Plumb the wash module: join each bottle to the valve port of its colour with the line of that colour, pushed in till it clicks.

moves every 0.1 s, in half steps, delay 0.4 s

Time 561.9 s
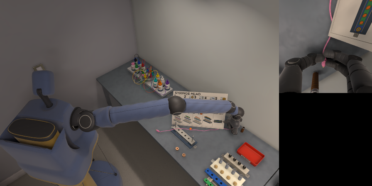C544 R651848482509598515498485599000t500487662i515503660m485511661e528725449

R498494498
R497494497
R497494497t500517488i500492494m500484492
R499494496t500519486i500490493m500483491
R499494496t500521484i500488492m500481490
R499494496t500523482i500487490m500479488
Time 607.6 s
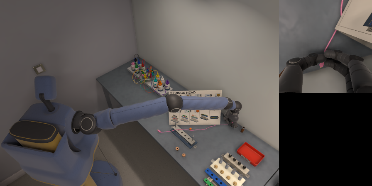C544 R652849497509599514467489594000t500491660i515506658m485507662e527735462

R498498498500500500500
hold
hold
R499494496
hold
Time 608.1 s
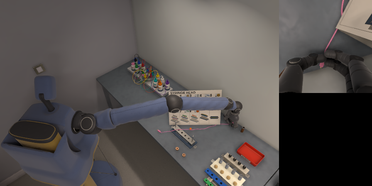C544 R652849497509599514468489594000t500491660i515506658m485507662e527735462

Rt500522482
hold
R501494496503500495500
R501494494505500493500
R500492492505500493500
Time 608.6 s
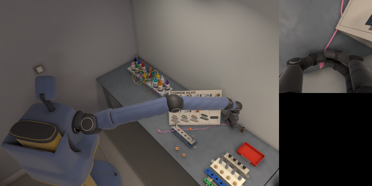C544 R653849497508599514468489594000t500491660i515506659m485507661e527734461

R503492493504502491500m500480486
R503492493504502491500
R503492493504500491500
R503494493503500493500
hold
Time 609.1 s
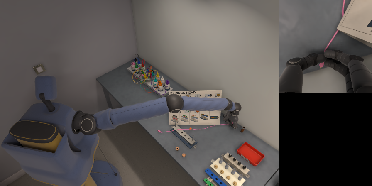C544 R653849496513598517468488594000t500491660i515506659m485507662e527729457

hold
hold
R505494497
R507494496
R509494494
R509494494
